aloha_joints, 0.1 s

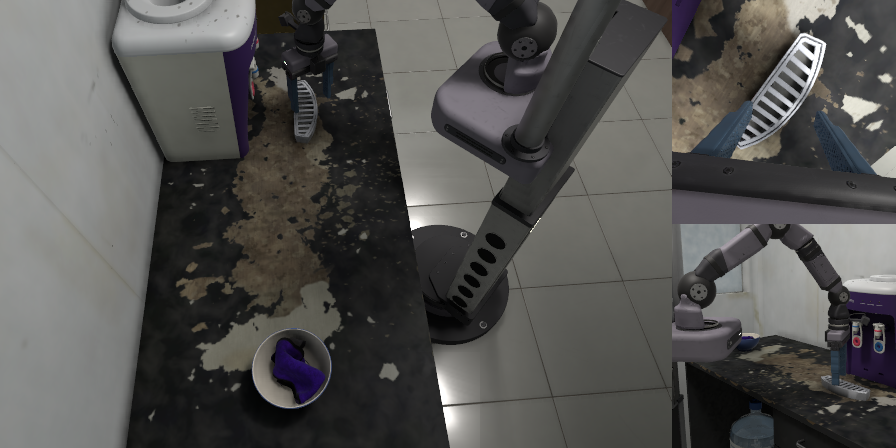R joints -24 45 98 0 35 40, 472 184 61, 3 1 -100, -27 -96 -2, 87. Torso joints 805. Camera -180 844 989, 33 -39 -86, -76 -65 0
[-0.422, 0.785, 1.716, -0.005, 0.613, 0.694, 0.68, 0.805]

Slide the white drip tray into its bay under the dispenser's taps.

[-0.415, 0.761, 1.767, -0.011, 0.583, 0.528, 0.68, 0.805]
